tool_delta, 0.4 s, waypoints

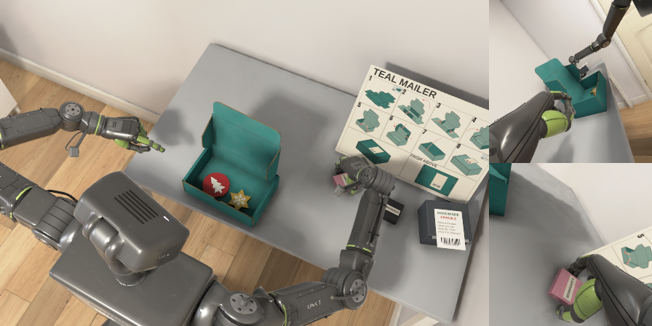R 329 1320 658, 5 100 1, -31 1 95, 63, tips 15 8 124, 23 85 125, 6 87 125, -10 41 66, -21 39 59. L -272 1219 707, 47 88 -5, -88 47 6, 0, tips 33 -78 95, 29 -110 122, 5 -40 64, -10 -38 59, -22 -37 55. Base. Camera 2136, 1 88 48, 100 -1 0

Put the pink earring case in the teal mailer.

R500500500500500500486t500506500i500491500m500492500r500500499l500500500 L500500500t500500501i499500500m500500500r500500500l500500500 B500500500
